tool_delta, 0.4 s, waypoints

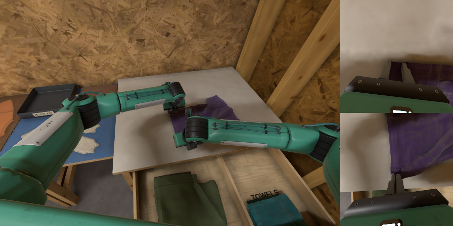R 63 579 359, -10 93 36, 96 -1 28, 3. L 14 630 598, -6 94 33, 98 -1 19, 30. Base. Head 7 47. Camera 779, 0 73 68, 100 0 0

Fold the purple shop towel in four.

R500500500500500500503 L499503504500499500490 B500500500
